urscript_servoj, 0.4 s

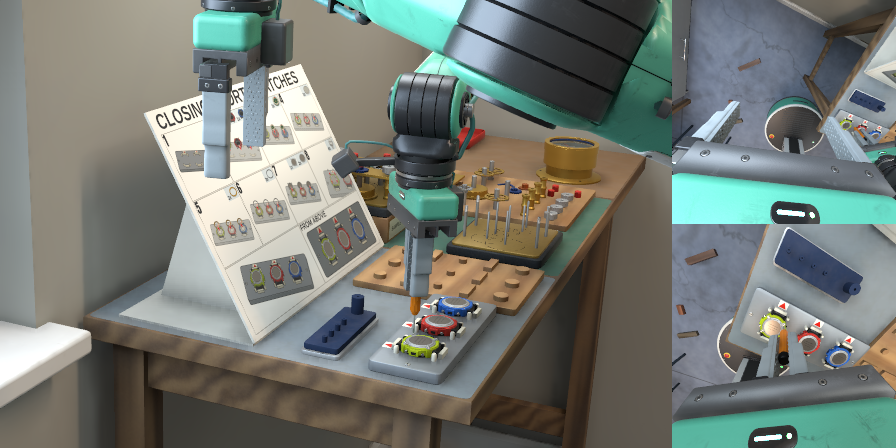R joints 94 30 -97 114 -89 84 -122, 491 -70 92, 0 0 -100, 43 -90 0, 11. L joints 117 37 -100 86 -69 97 -132, 629 217 308, 0 0 -100, 0 -100 0, 110. Torso joints 578. Base. Camera 373 1141 545, 17 -94 -30, -98 -19 4
servoj([1.6323, 0.5277, -1.6845, 1.9893, -1.5612, 1.4724, -2.1287]) # right
rq_move(229) # right
servoj([2.0386, 0.6514, -1.7537, 1.5026, -1.2113, 1.7010, -2.3008]) # left
rq_move(0) # left
set_torso([0.578])
set_base([0.000, 0.000, 0.0000])

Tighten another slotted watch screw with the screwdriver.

servoj([1.6399, 0.5295, -1.6963, 1.9921, -1.5589, 1.4642, -1.2475]) # right
rq_move(255) # right
servoj([2.0396, 0.6511, -1.7533, 1.5017, -1.2107, 1.7021, -2.3011]) # left
set_base([0.000, 0.000, 0.0001])
